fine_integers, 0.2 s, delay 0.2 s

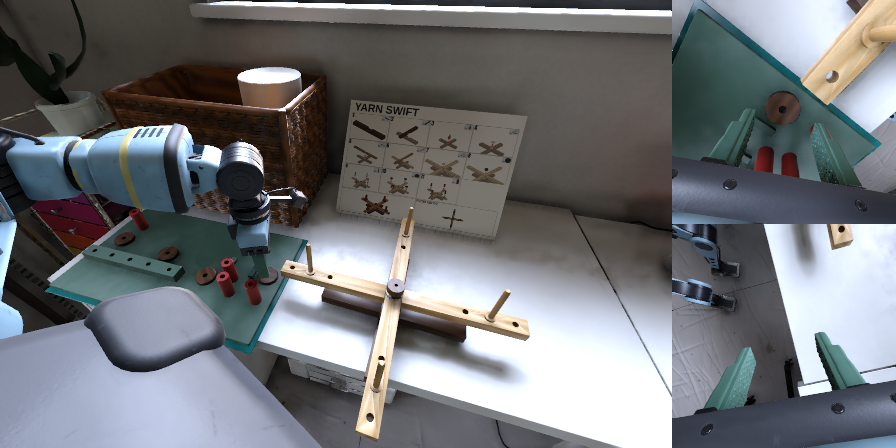R 533 -211 181, -13 33 -93, 93 37 0, 62. L 407 414 70, 0 -1 -100, -67 -74 1, 57. Base. Head 39 41. Camera 202 53 510, 58 48 -66, 64 -77 0
53304,-21104,18122,-15894,-23363,-2914,6233,40699,41374,7041,29272,-11226,24,5741,0,0,0,6884,7221

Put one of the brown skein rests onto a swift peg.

53297,-21100,18108,-15891,-23362,-2912,6233,40740,41504,2742,29283,-11215,47,5741,-11,19,-1,6879,7220
